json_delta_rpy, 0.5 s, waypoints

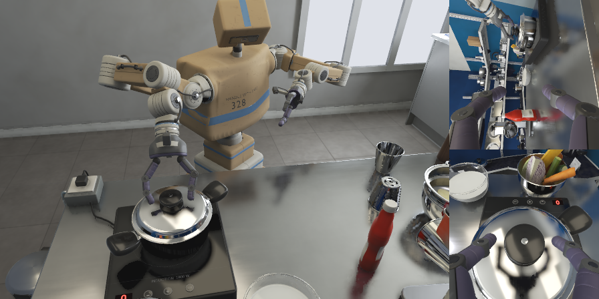R 396 -652 175, 55 -46 -69, -64 -77 0, 78, tips 0 -47 146, 0 47 147. L 368 -134 178, 27 -95 -17, -21 12 -97, 50, tips 0 34 146, 0 -33 147. Camera 893 -1002 715, -56 61 -56, 74 67 0

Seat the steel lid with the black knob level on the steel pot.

{"right": {"position": {"x": -16.1, "y": 13.3, "z": 50.9}, "grip": 0.62, "thumb": {"thumb_x": 0.0, "thumb_y": -0.2, "thumb_z": 0.0}}, "left": {"position": {"x": -0.2, "y": 0.1, "z": 0.1}, "thumb": {"thumb_x": 0.0, "thumb_y": -0.1, "thumb_z": 0.0}, "index": {"index_x": 0.0, "index_y": -0.4, "index_z": 0.1}}}
